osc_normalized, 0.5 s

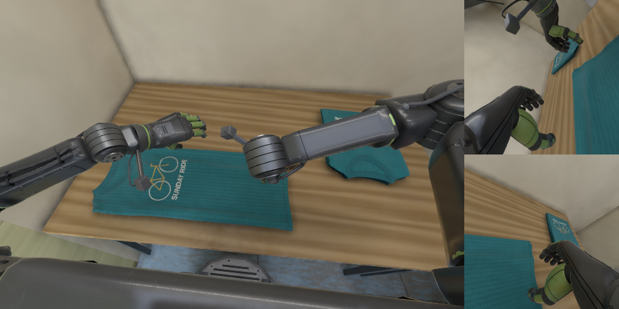R 379 -77 168, 0 0 -100, 82 -57 0, 63, tips 15 8 124, 21 85 125, 4 86 125, -13 86 122, -28 89 109. L 442 165 197, 52 -10 -85, -40 85 -35, 63, tips 15 -8 124, 21 -86 125, 4 -86 125, -13 -86 121, -28 -88 109. Base. Head 6 54. Camera 95 9 630, 58 6 -81, 10 -100 0

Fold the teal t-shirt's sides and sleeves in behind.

[-0.039, 0.134, -0.033, 0.008, 0.005, -0.138, -0.31, 0.000, 0.000, 0.000, 0.000, 0.000, 0.000, 0.000, 0.000, 0.000, 0.000, 0.000, 0.000, 0.000, 0.000, 0.000, 0.213, -0.091, -0.143, 0.110, 0.257, -0.221, -0.32, 0.000, 0.000, 0.000, 0.000, 0.000, 0.000, 0.000, 0.000, 0.000, 0.000, 0.000, 0.000, 0.000, 0.000, 0.000, 0.000, 0.000, 0.000, 0.000, 0.000]
